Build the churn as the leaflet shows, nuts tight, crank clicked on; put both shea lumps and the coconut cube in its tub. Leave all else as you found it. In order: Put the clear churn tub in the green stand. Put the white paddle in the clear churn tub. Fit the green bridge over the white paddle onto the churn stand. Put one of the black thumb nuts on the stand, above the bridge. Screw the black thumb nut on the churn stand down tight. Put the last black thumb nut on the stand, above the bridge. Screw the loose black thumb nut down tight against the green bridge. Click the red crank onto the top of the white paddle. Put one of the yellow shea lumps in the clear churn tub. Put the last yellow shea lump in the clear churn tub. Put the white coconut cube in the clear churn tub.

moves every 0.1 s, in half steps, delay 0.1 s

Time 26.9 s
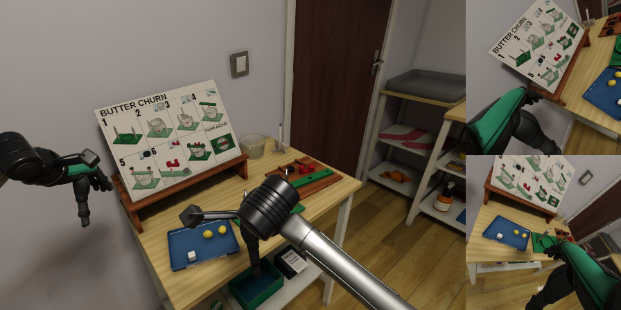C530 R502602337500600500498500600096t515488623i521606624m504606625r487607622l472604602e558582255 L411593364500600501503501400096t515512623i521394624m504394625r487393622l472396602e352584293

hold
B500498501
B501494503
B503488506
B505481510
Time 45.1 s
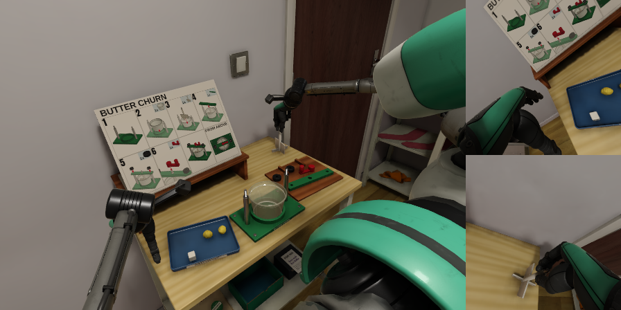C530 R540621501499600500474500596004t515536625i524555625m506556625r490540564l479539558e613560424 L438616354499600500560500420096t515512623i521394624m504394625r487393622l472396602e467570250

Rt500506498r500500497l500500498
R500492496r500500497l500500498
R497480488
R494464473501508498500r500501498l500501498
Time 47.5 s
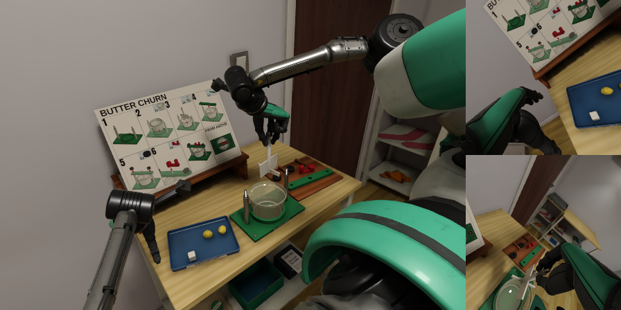C530 R515589408502600503578497562004t515536624i524554625m506556625r490542559l478540554e576529397 L438616354499600500560501420096t515512623i521394624m504394625r487393622l472396602e467570250

R492586468498528499500e464574517
R496574483500524500500e476558511
R499562491500518500500e484552513
R500546496499512502500e491540511
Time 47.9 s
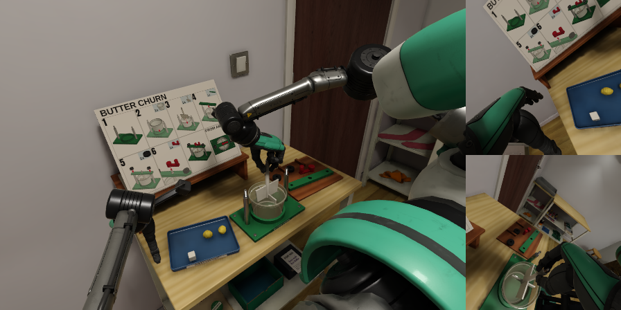C530 R514606403503600503588496547004t515536624i524554625m506556625r490542559l478540554e570543400 L438616354499600500559500420096t515512623i521394624m504394625r487393622l472396602e467570250

R499532497e496530509
R501522498e499518506
hold
hold
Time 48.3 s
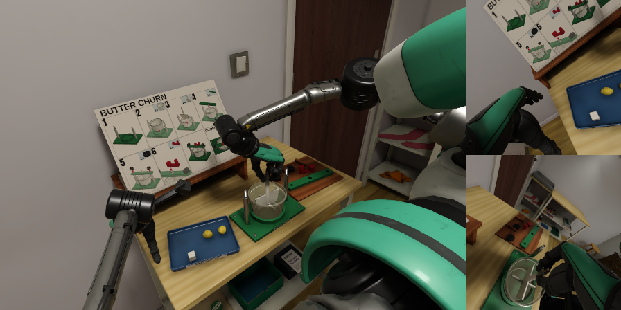C530 R514611403503600502589497545004t515536624i524554625m506556625r490542559l478540554e570547402 L438616354499600500560501420096t515512623i521394624m504394625r487393622l472396602e467569250

R500500500
hold
hold
R501508503498500499500
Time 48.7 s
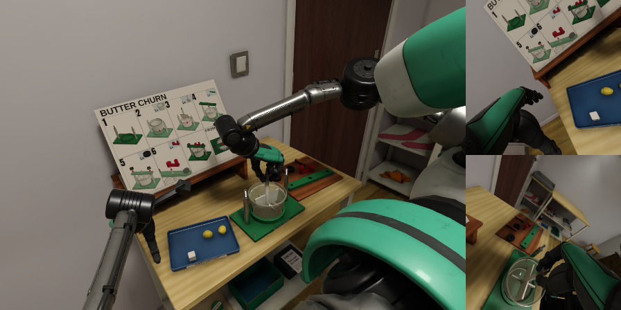C530 R513611403503600502589497545004t515536624i524554625m506556625r490542559l478540554e570547401 L438616354499600500560500420096t515512623i521394624m504394625r487393622l472396602e467569250

R500514504
R500518504499500497500
R500518504e497518503
R499518502e496522505
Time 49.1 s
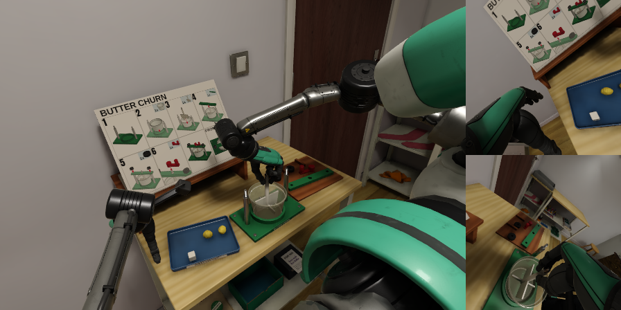C530 R514615404504600501589496545004t515536624i524554625m506556625r490542559l478540554e569550402 L438616354499600500560501420096t515512623i521394624m504394625r487393622l472396602e467570250

R500516500e500516504
hold
hold
Rt499506499i500499500
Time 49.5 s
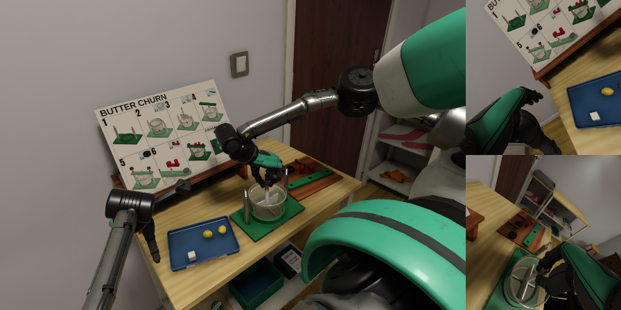C530 R514617404504600501589496545004t515536624i524554625m506556625r490542559l478540554e569552402 L438616354499600500559500420096t515512623i521394624m504394625r487393622l472396602e467570250

R500500500
Rt499504499
Rt500501499m500499499
Rt500499500i500500499m500501500
Rt500499500i500501500
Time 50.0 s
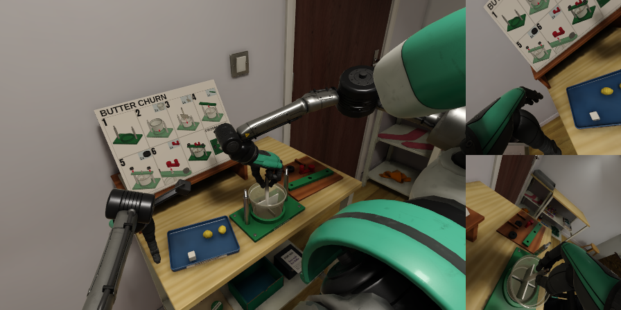C530 R513617404504600501589496545005t515535624i524554625m506557625r490542559l478540554e569552402 L438616354499600500560500420096t515512623i521394624m504394625r487393622l472396602e467570250

Rt500498500i500503500m500502500
Rt500497500i500503500m500503500
Rt500494500i500508500m500507500r500500501l500500501
Rt500489500i500512500m500511500r500500502l500499502
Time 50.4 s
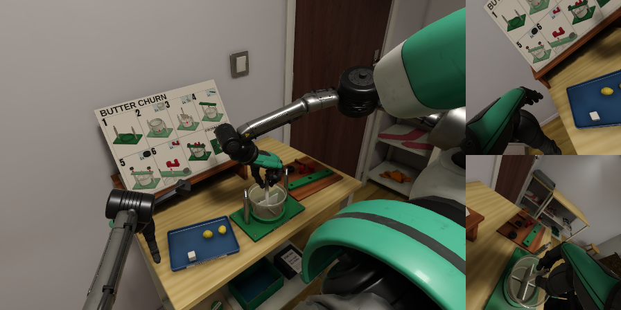C530 R513617404504600501589496545011t515533624i524557625m506559625r490542559l478540554e569552402 L438616354499600500560500420096t515512623i521394624m504394625r487393622l472396602e467570250

Rt500485500i500516500m500515500l501498503
Rt500490500i500512500r500500502l501499503
Rr500500502
Rr500500502l500500502
